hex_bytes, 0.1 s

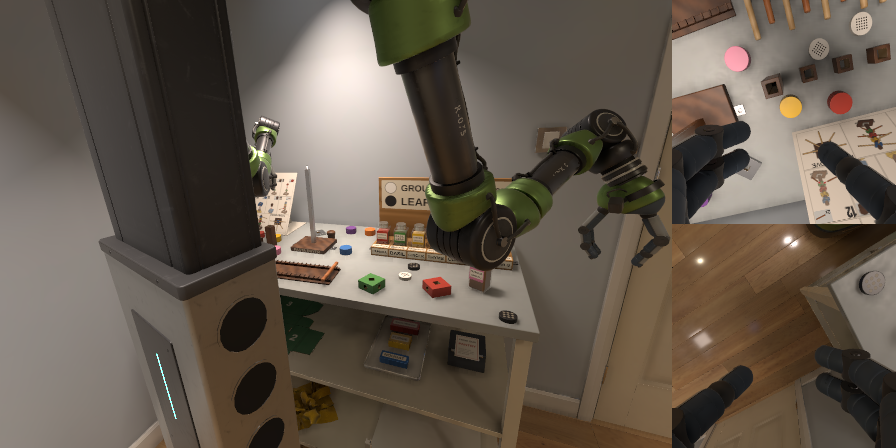R 530 278 554, 0 100 0, -65 0 76, 47, tips 0 -32 145, 12 31 146, -12 31 147. L -302 228 1241, 0 100 0, -72 0 69, 51, tips 0 35 146, 12 -33 146, -12 -33 146. Base. Camera 478, -2 31 95, 100 6 0

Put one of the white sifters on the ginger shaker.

8007FE879800800800A0980080080080080080080080080080180087C80080080098C800800800800800800800800800800800800
